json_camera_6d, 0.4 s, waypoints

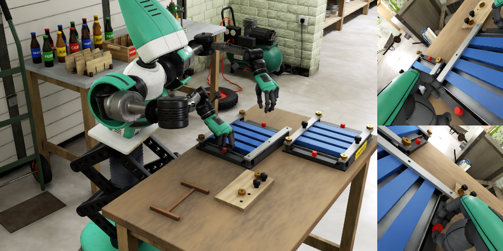R 134 86 1819, 6 90 43, 77 23 -59, 8, tips 16 36 123, 25 58 125, 6 60 124, -10 43 56, -22 42 51. L 310 -74 1984, 5 92 40, -44 -34 83, 34, tips 15 -22 124, 24 -71 125, 6 -71 125, -10 -40 66, -22 -39 60. Base. Camera 940, 0 -89 -45
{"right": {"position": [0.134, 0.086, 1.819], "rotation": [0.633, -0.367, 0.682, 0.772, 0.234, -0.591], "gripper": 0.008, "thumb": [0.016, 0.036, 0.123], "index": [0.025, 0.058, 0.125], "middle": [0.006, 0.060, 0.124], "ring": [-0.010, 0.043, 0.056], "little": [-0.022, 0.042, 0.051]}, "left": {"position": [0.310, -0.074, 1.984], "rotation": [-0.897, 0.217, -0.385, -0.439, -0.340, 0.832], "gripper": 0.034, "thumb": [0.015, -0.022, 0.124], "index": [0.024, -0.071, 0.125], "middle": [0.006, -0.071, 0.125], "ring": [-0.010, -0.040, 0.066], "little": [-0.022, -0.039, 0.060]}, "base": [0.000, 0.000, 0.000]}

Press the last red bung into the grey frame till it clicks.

{"right": {"position": [0.132, 0.105, 1.828], "rotation": [0.633, -0.359, 0.686, 0.773, 0.246, -0.585], "gripper": 0.000, "thumb": [0.018, 0.062, 0.111], "index": [0.021, 0.045, 0.120], "middle": [0.005, 0.047, 0.119], "ring": [-0.010, 0.042, 0.056], "little": [-0.021, 0.041, 0.051]}, "left": {"position": [0.312, -0.073, 1.984], "rotation": [-0.897, 0.215, -0.386, -0.439, -0.342, 0.831], "gripper": 0.034, "thumb": [0.015, -0.022, 0.124], "index": [0.024, -0.071, 0.125], "middle": [0.006, -0.071, 0.125], "ring": [-0.010, -0.040, 0.066], "little": [-0.021, -0.039, 0.060]}, "base": [0.000, 0.000, 0.000]}
